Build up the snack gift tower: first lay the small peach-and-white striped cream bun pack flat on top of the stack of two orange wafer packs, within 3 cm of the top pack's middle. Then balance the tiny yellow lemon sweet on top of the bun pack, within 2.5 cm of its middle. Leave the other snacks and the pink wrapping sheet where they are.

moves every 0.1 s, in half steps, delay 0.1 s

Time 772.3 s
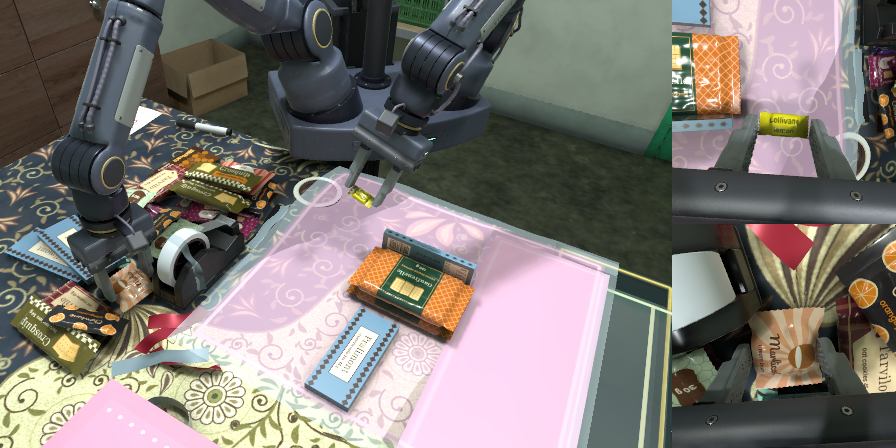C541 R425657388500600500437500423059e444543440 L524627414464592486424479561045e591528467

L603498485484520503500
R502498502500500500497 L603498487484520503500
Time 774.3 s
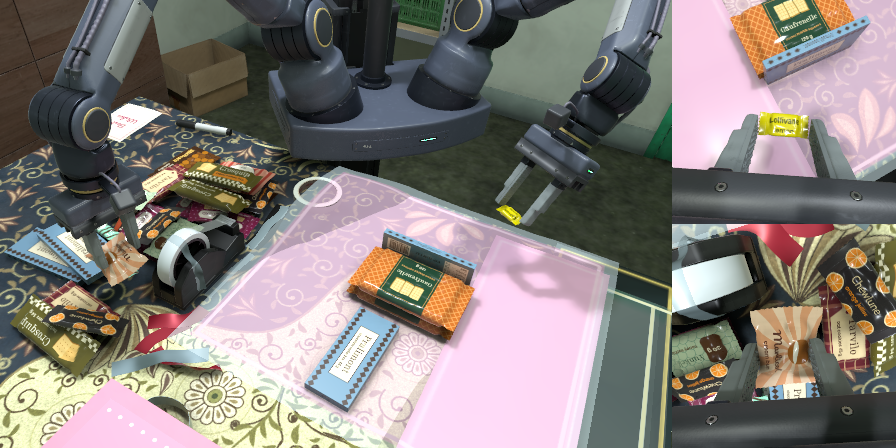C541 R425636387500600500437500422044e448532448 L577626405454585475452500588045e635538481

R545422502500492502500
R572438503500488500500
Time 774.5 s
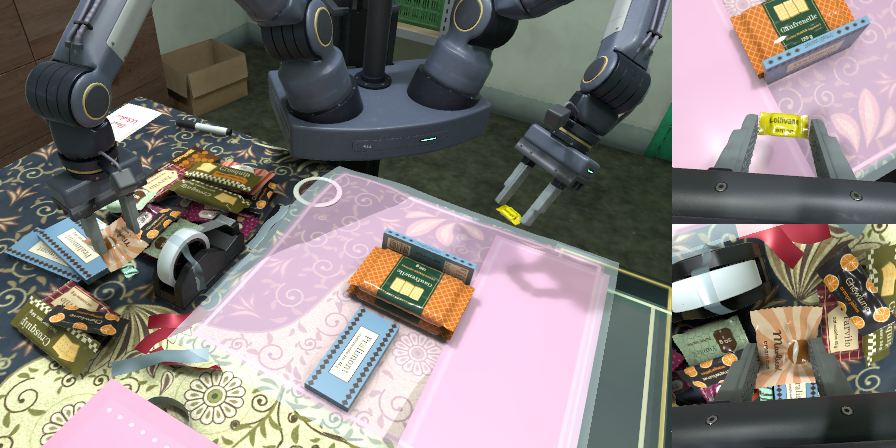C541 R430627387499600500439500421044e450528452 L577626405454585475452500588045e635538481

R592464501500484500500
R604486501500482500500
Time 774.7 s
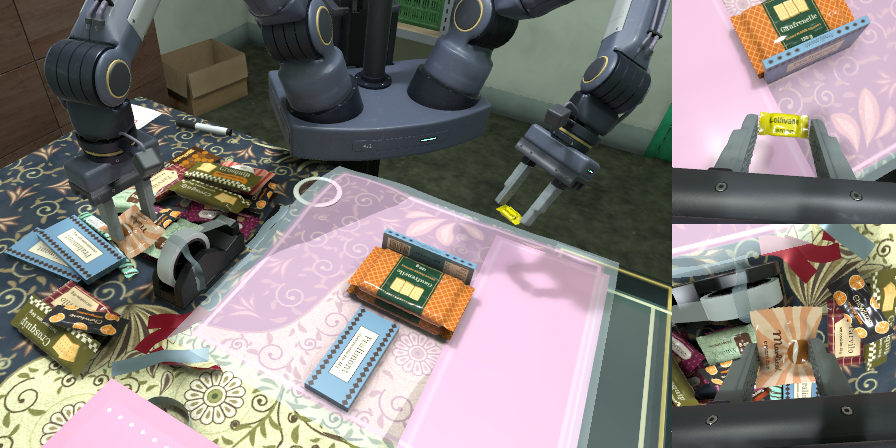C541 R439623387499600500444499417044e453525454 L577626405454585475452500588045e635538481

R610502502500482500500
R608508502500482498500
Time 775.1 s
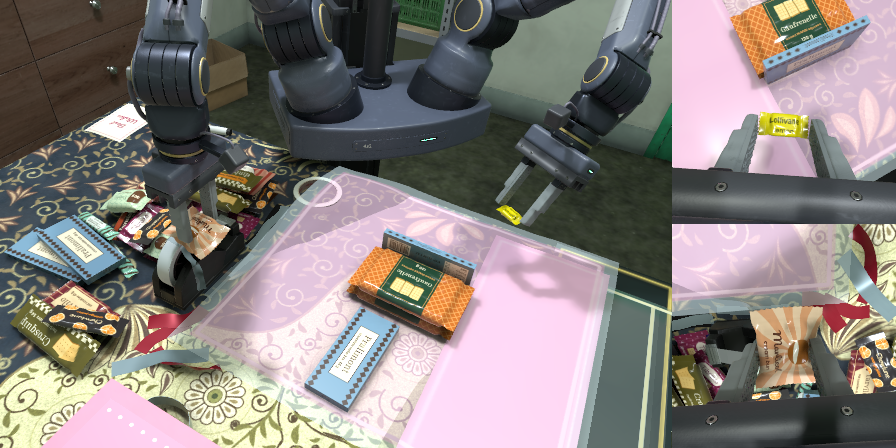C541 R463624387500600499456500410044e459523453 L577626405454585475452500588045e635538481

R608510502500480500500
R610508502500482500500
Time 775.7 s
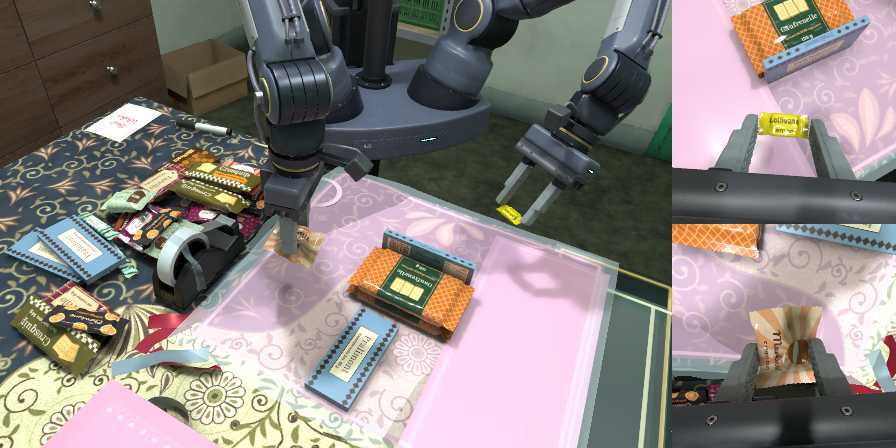C541 R495627387499600500474500403044e468524447 L577626405454585475452500588045e635538481

R608508502500480498500
R608510502500480500500
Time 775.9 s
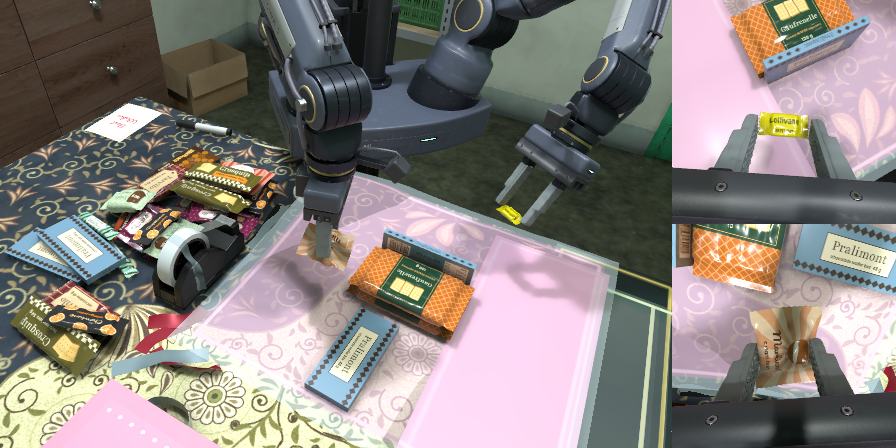C541 R507628387500600500481500402044e473525444 L577626405454585475452500588045e635538481

R606514501500482500500
R606518501500482500500
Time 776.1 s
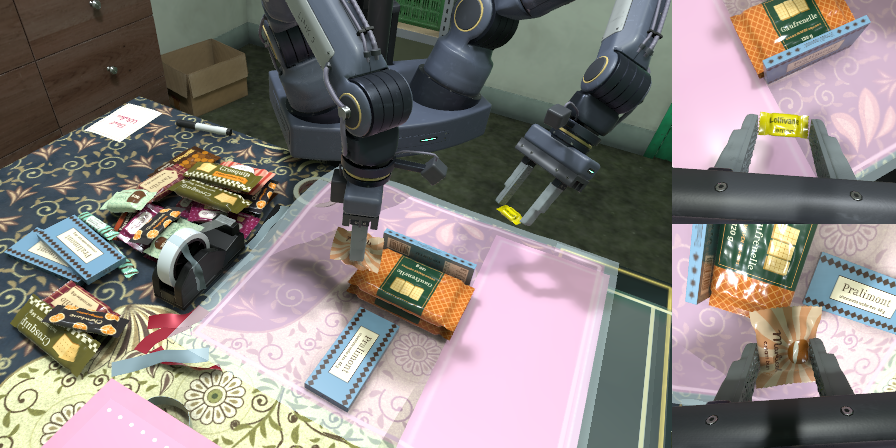C541 R522630387499600500490500401044e481528438 L577626405454585475452500588045e635538481

R592532501500484498500
R574546503500488498500
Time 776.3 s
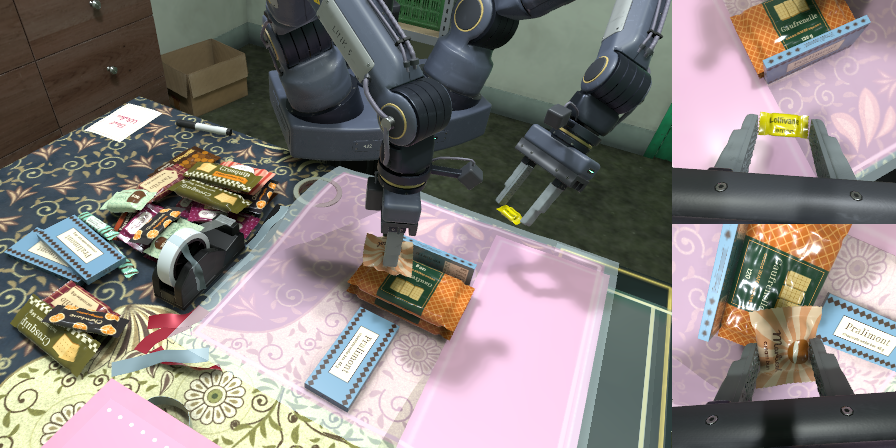C541 R532634387499600500496500400044e488532435 L578626405454585475452500588045e635538481

R545550502500492498500
R518542501
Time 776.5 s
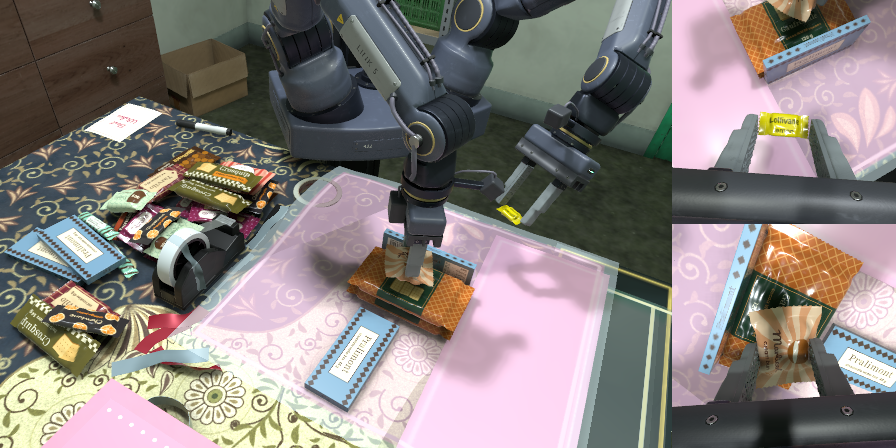C541 R537638387500600500499500400044e491534433 L578626405454585475452500588045e635538481

R502532502
R498522500498500500500
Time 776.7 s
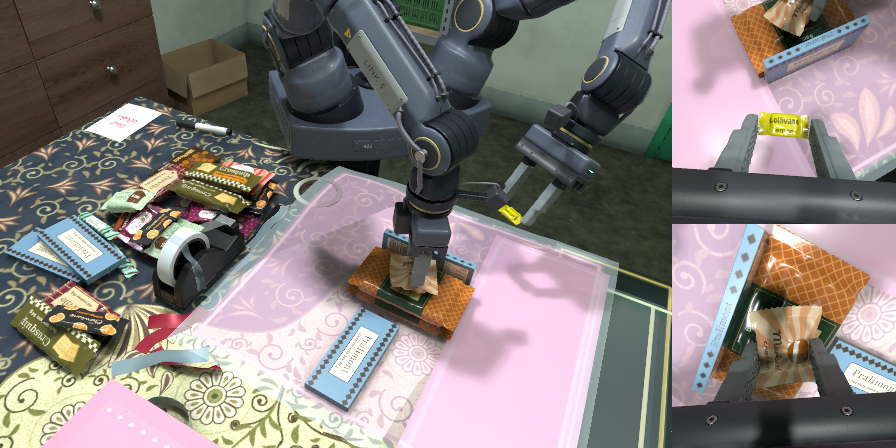C541 R539643387500600500500500400044e493536431 L578626405454585475452500588045e635538481

R498512500
hold
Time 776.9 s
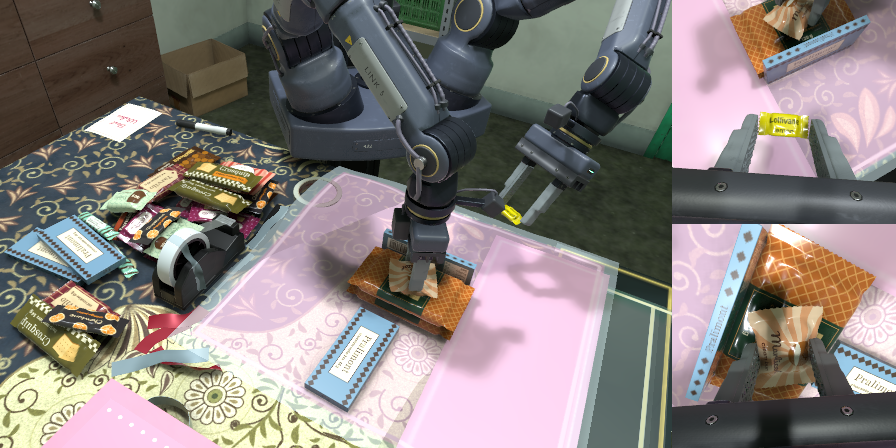C541 R538645387500600500500500400044e494537430 L578626405454585475452500588045e635537481

hold
hold
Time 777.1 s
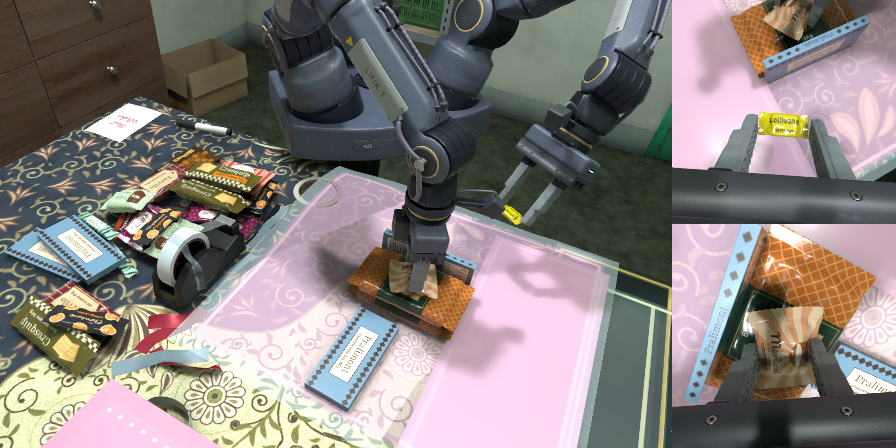C541 R538645387500600500500500400044e494538430 L578626405453585475452500588045e635538481

hold
hold
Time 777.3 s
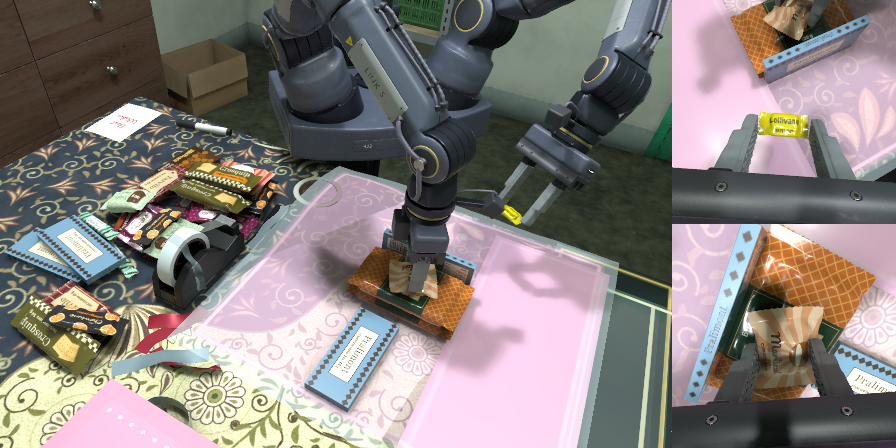C541 R538645387500600500500500400044e494538430 L578626405453585475452500588045e635538481

R498500500
hold
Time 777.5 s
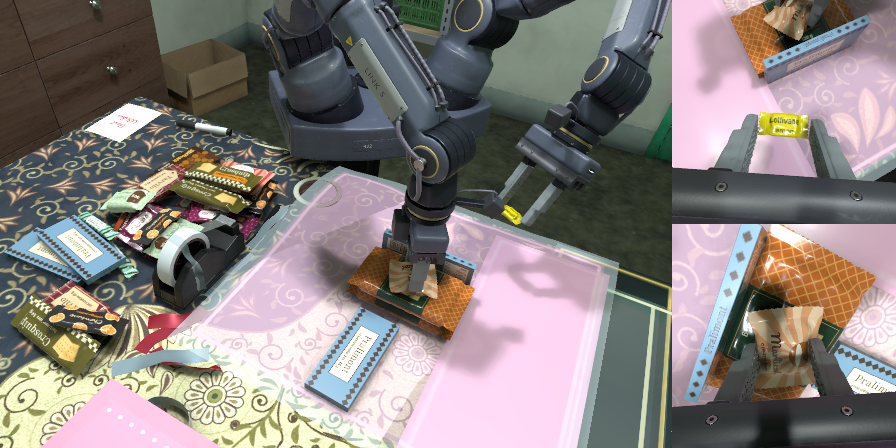C541 R538645387500600500500500400044e494538430 L578626405453585475452500588045e635538481

hold
hold
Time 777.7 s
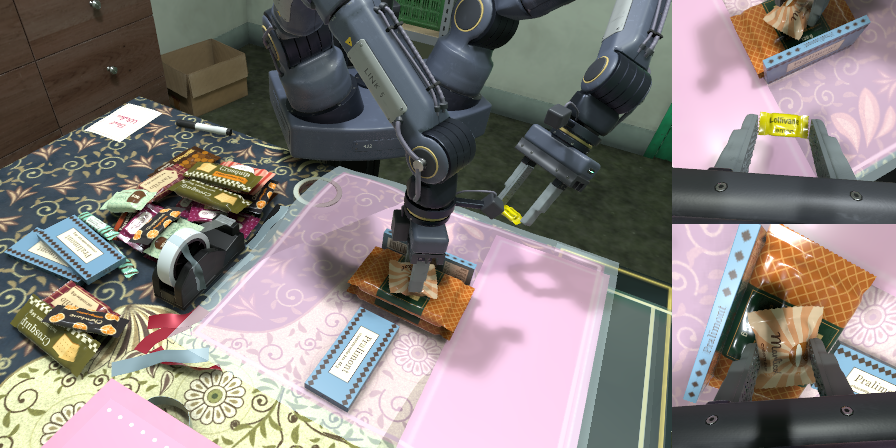C541 R538645386500600500500500400044e494538430 L578626405453585475452500588045e635538481

R498498502500500500524
hold
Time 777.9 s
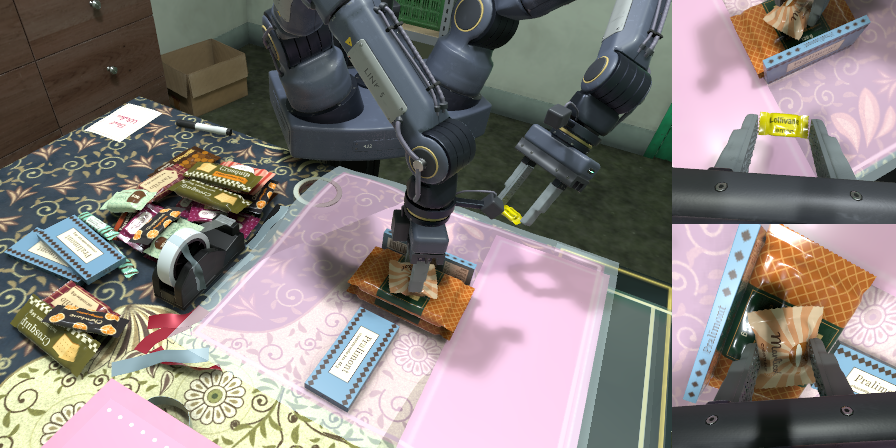C541 R538645386500600500500500400044e494538430 L578626405453585475452500588045e635538481

hold
hold
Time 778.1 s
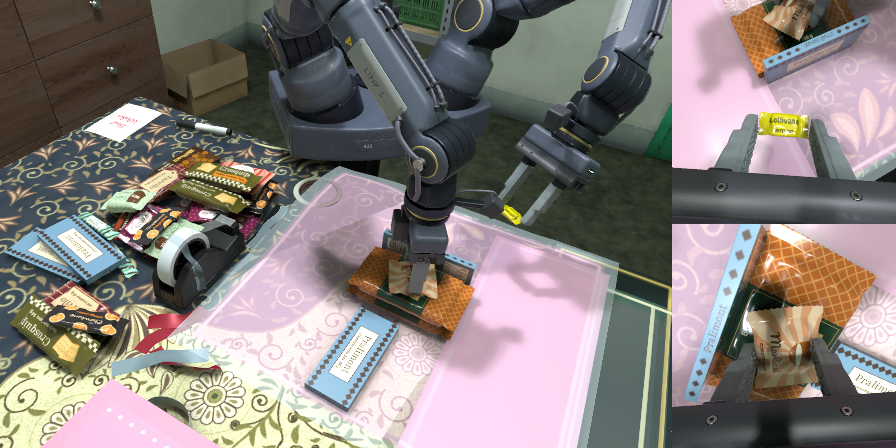C541 R538645387500600500500500400056e494538430 L578626405453585475452500588045e635538481

hold
hold
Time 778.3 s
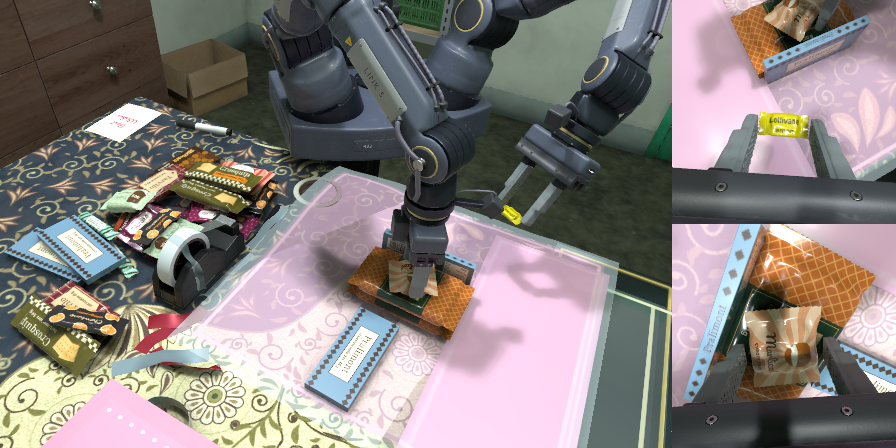C541 R538645387500600500500500400068e494538430 L578626405453585475452500588045e635538481

R498490500
R498476500
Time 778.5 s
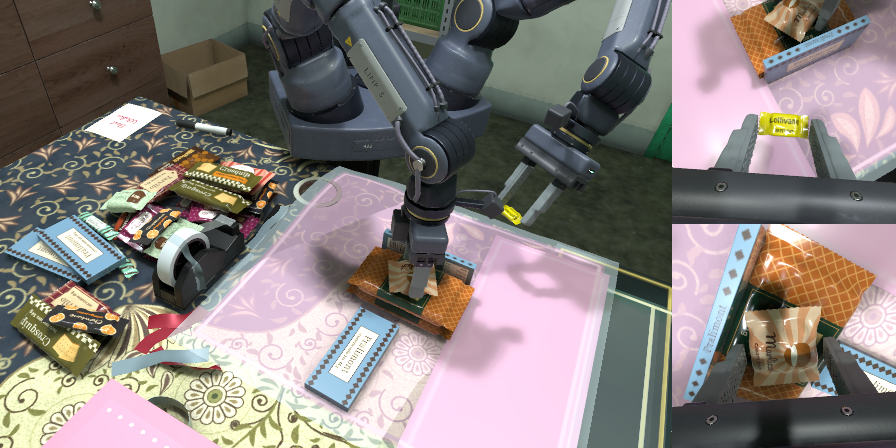C541 R538645387500600500500500400068e494538430 L578626405453585475452500588045e635538481

R496456501
R492438501
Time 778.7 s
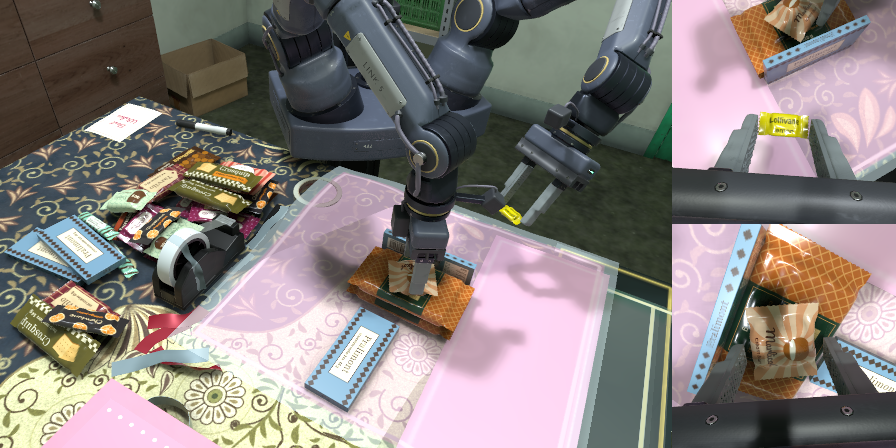C541 R538642386500600500500500400068e493537430 L578626405453585475452500588045e635538481

R471430497 L494498499
R440436493 L480500493
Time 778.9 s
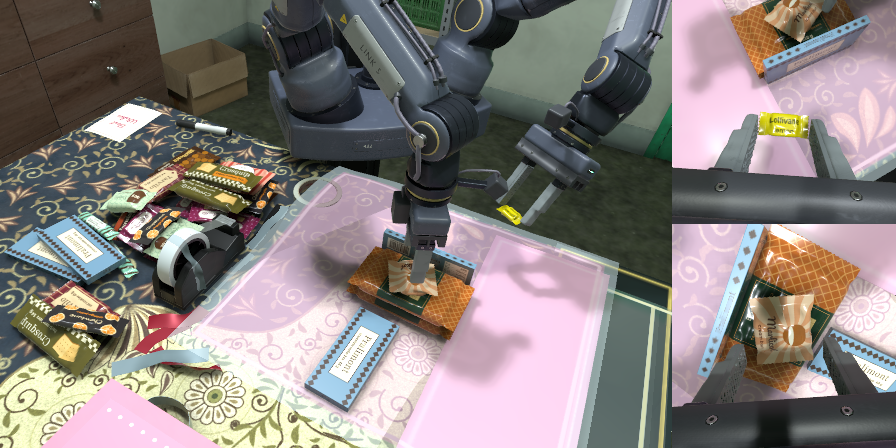C541 R535633386500600499500499400068e489532434 L577626405453585475452500588045e635538481

R410450488 L463500485
R398466486 L442500474
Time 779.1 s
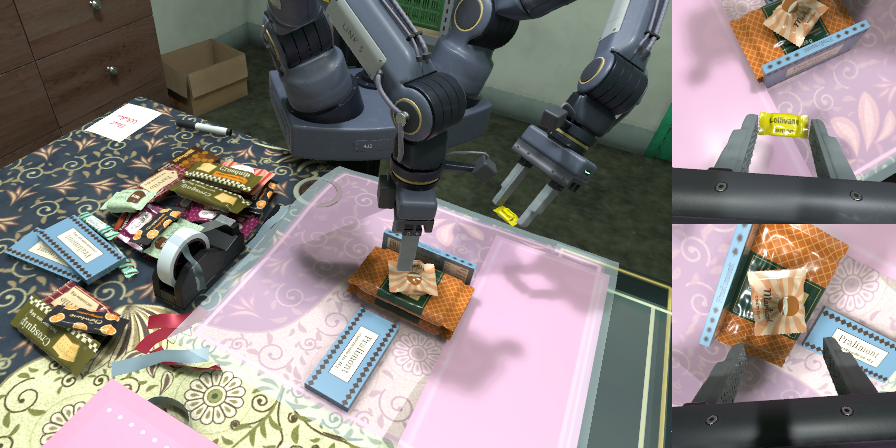C541 R526627385500600499500499400068e483529438 L573627403453585475452500588045e633538478

R394474487 L426498465
R394474485 L414498461
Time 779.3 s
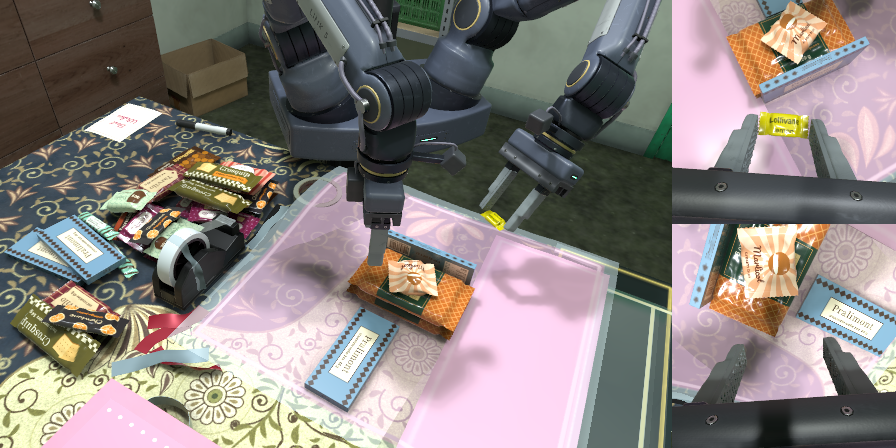C541 R518625384500600500500500400068e480528439 L568627401453585475452500588045e631538476

R400476486 L409500460
R404478487 L407504458
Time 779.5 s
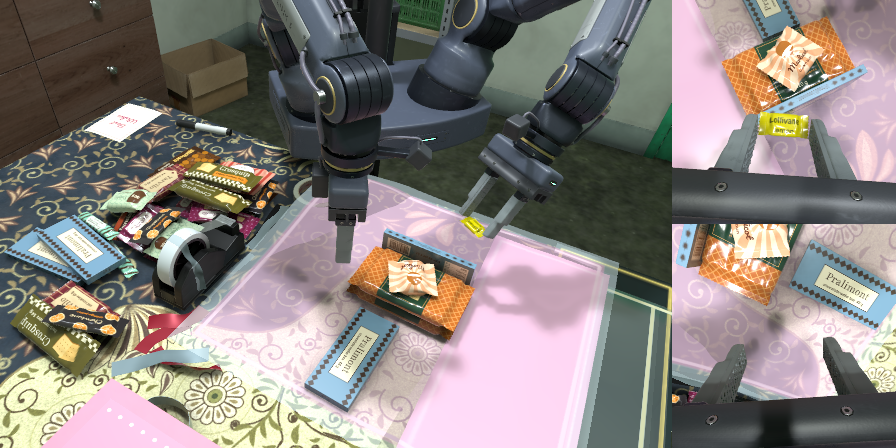C541 R506622382500600500500500400068e474526442 L558627396453585475452499588045e625539470

R425482489 L415512461
R448484493 L427522467
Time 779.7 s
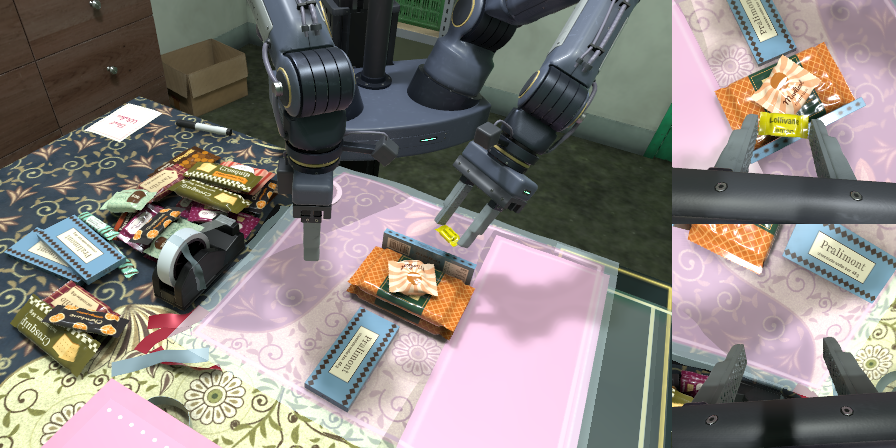C541 R496620380500600500500500400068e469526444 L548627391454585475452500588045e618540464

R469490498 L447528477
L474528489
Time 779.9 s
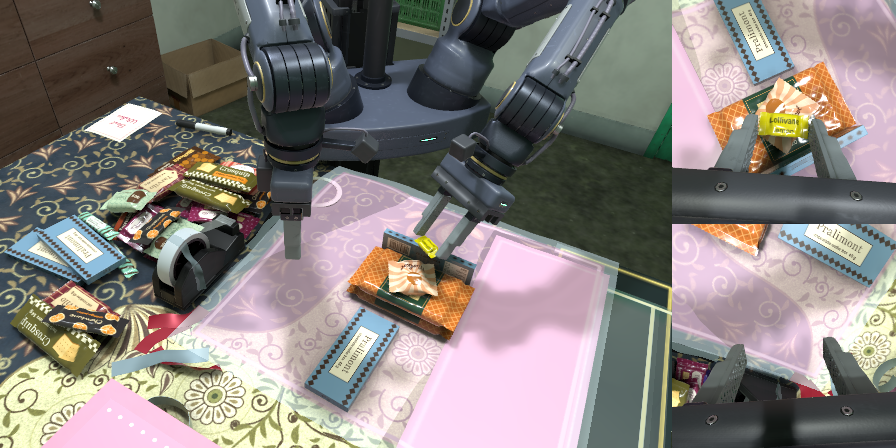C541 R491619379500600500500500400068e467525445 L541631388454585475452499588045e611543459

R498498502 L493520497
hold
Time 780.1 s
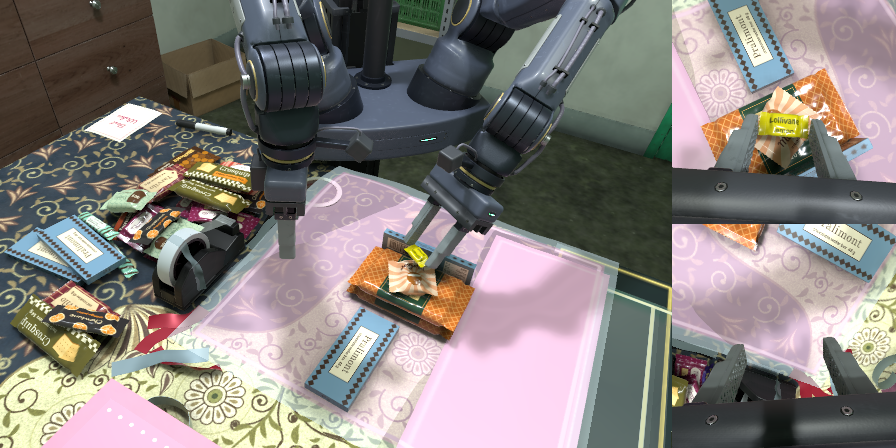C541 R490619379500600500500500400068e466525446 L539634387454585475452500588045e608546455

hold
hold
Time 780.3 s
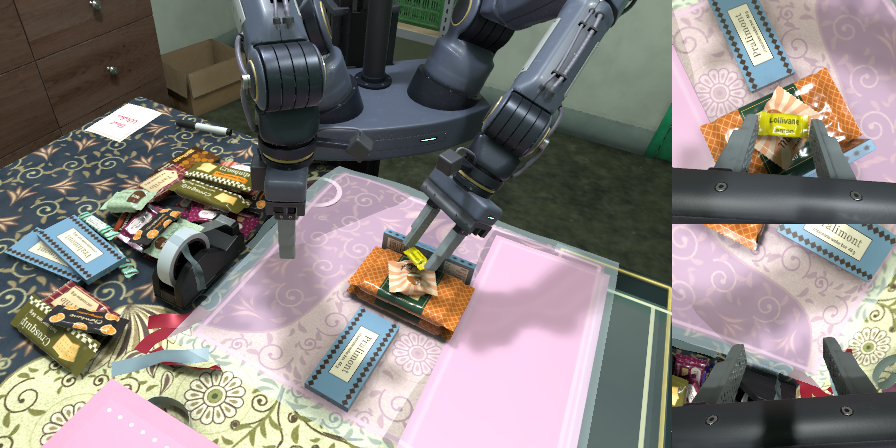C541 R490619379500600500500500400068e466525446 L539634387454585475452500588045e608546455

L500500502
hold
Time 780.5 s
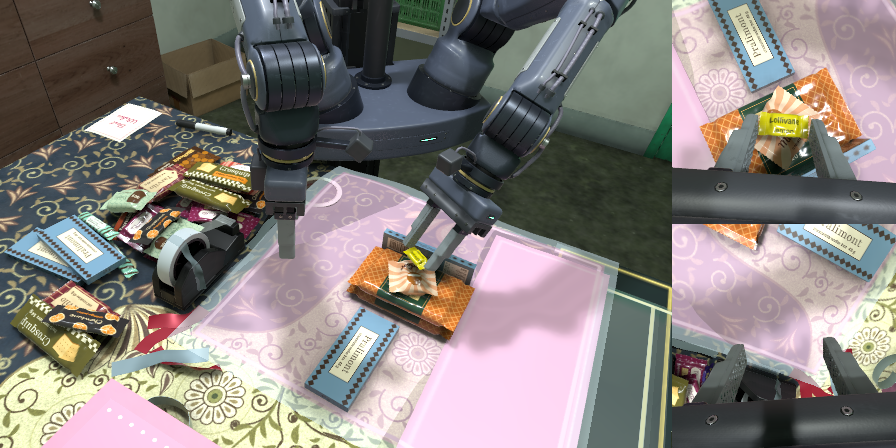C541 R490619379500600500500500400068e466525446 L539634387454585475452500588045e608546455

R505498503
hold
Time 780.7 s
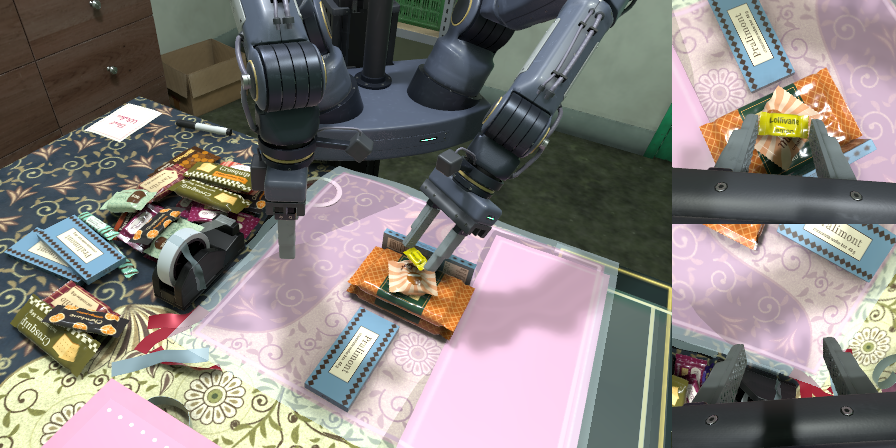C541 R491619379500600500500500400068e466525446 L539634387454585475452500588045e608546455

hold
hold
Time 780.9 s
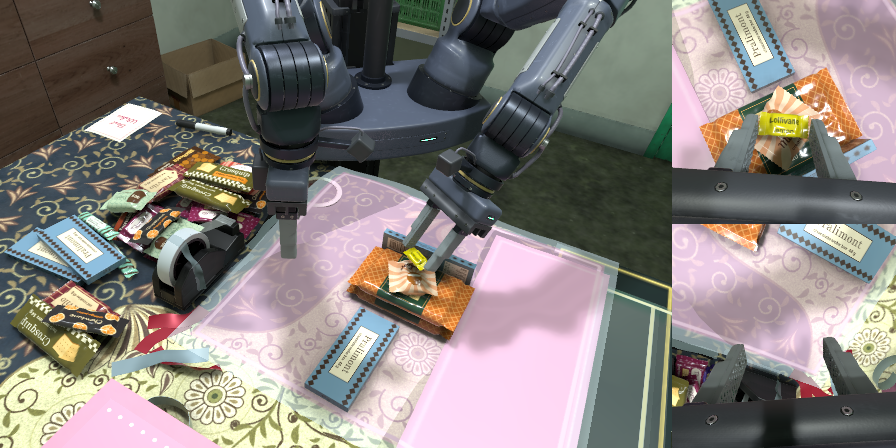C541 R491619380500600500500500400068e466525446 L539634387454585475452500588045e608546455

L500506502
L502514502
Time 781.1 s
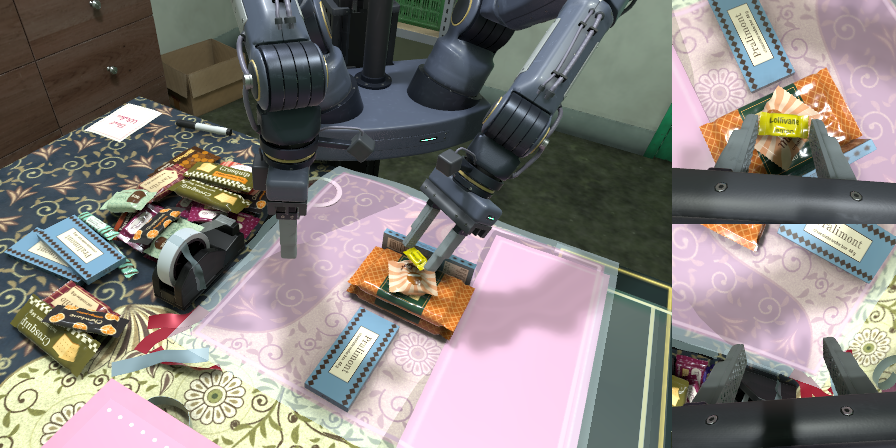C541 R491619380500600500500500400068e466525446 L539635387453585475452500588045e608546455

L502518502
L502520502
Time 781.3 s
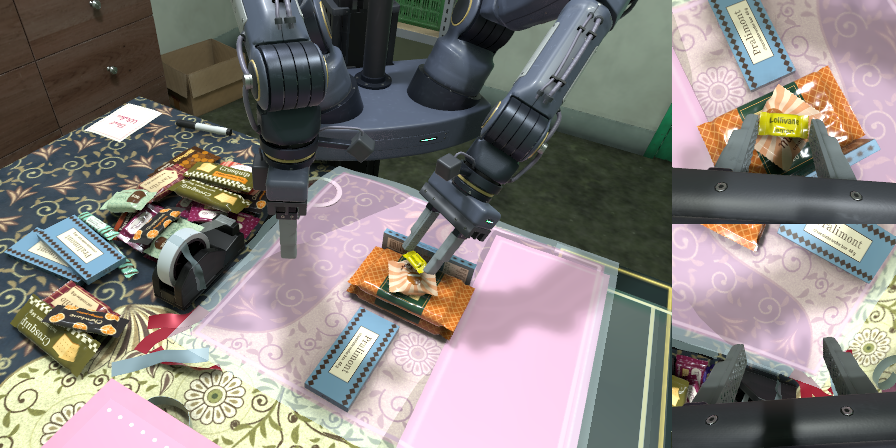C541 R491619380500600500500500400068e466525446 L539637387454585475452500588045e608547454

L500518502
L500516502498500500511
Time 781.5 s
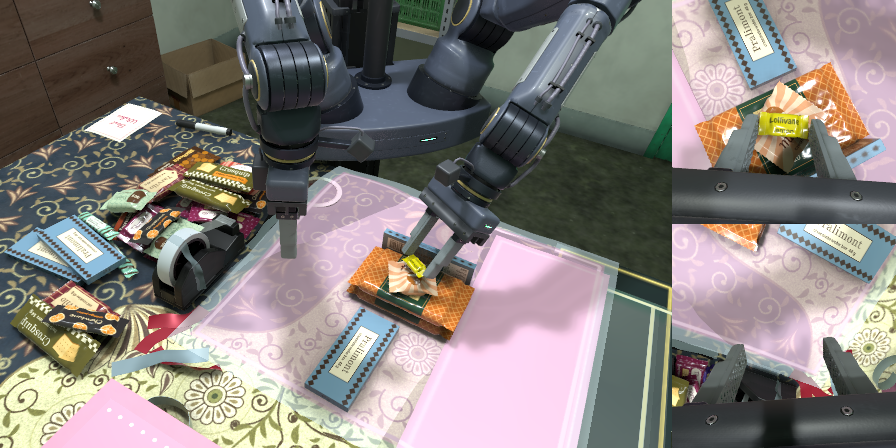C541 R491619380500600500500500400068e466525446 L539639387454585475452500588045e608548454

L500510502
L502502502500500500500
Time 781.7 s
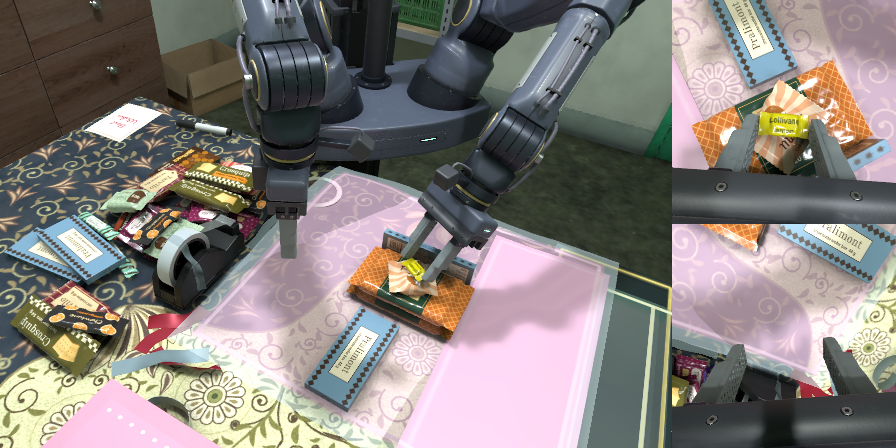C541 R491619380500600500500500400068e466525446 L539641387453585474452500588045e608549453

hold
L500498502
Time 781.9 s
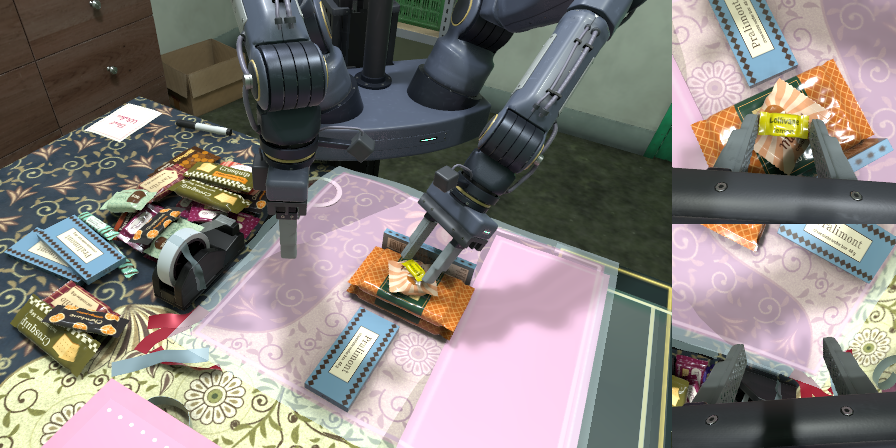C541 R491619380500600500500500400068e466525446 L539641387453585475452500588056e608549453

hold
hold
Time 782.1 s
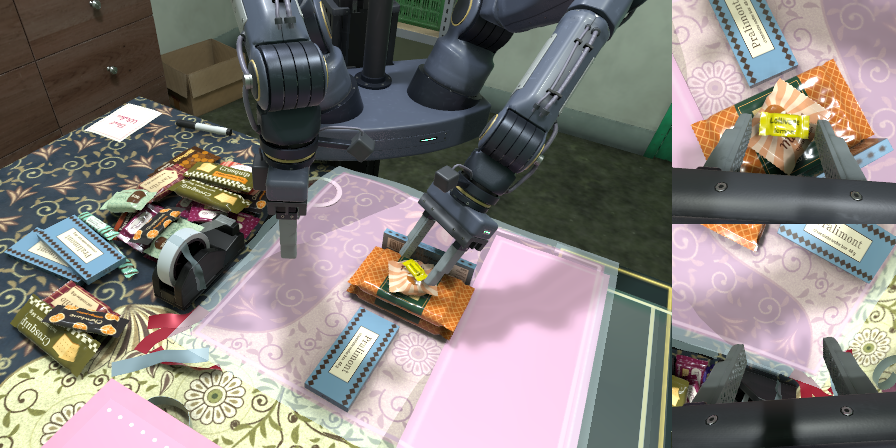C541 R491619380500600500500500400068e466525446 L539641387453585475452500588056e608549453

hold
hold
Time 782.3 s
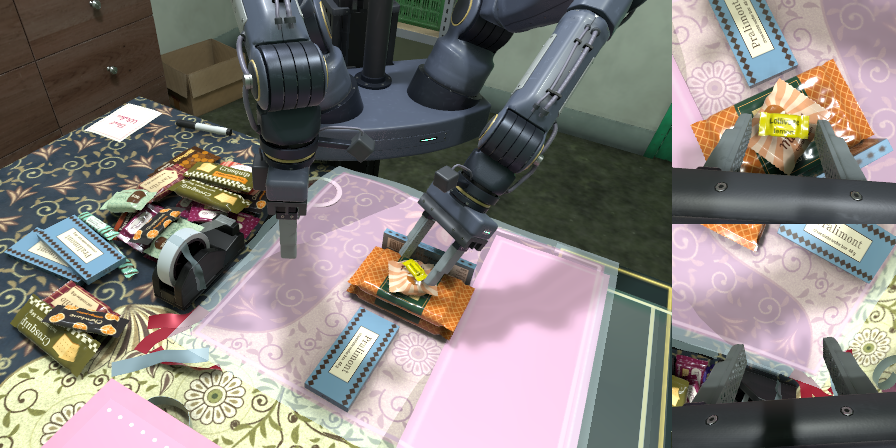C541 R491619380500600500500500400068e466525446 L539641387453585475452500588056e608549453

L503484504
L507464505
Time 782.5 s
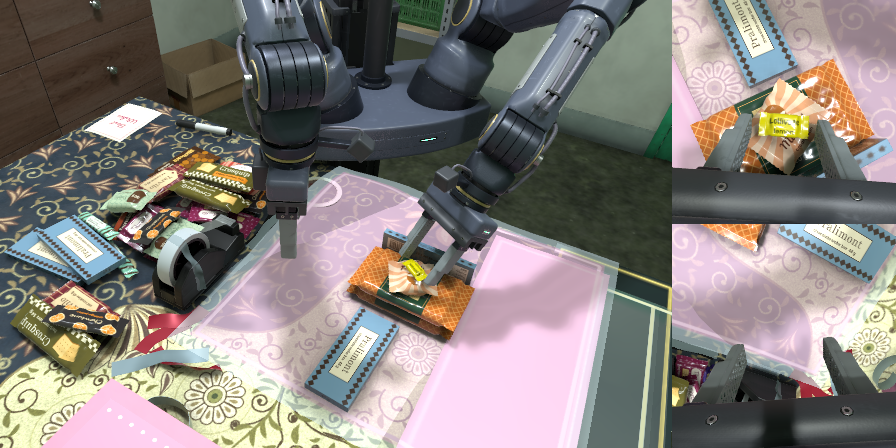C541 R491619380500600500500500400068e466525446 L539641387454585475452500588056e608549453

L516440509
L525424516
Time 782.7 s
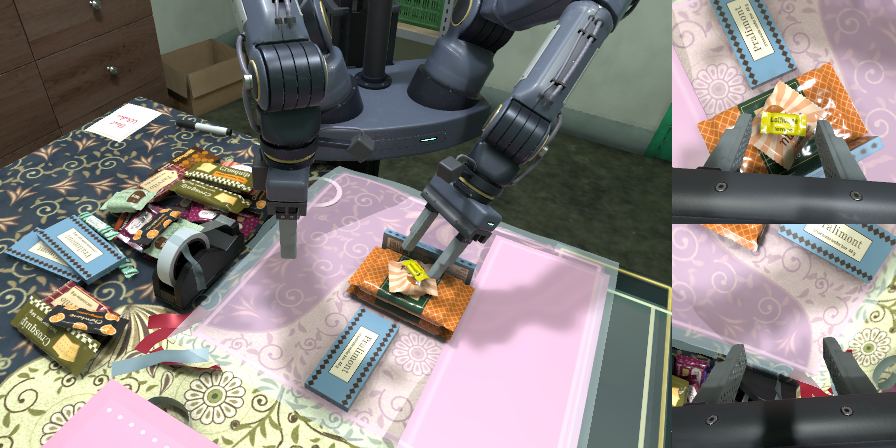C541 R491619380500600500500500400068e466525446 L540636387454585475452500588056e609547455

L534416520
L537420524
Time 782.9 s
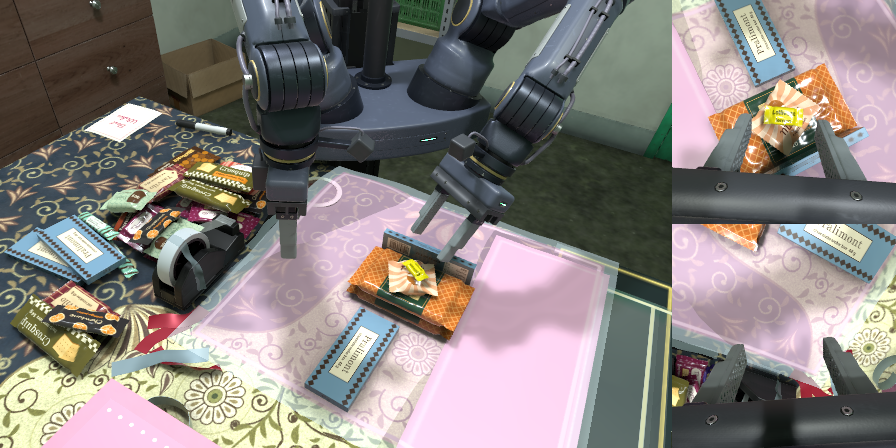C541 R491619380500600500500500400068e466525446 L544625389454585474452500588056e613540462

L530444519
L521462512
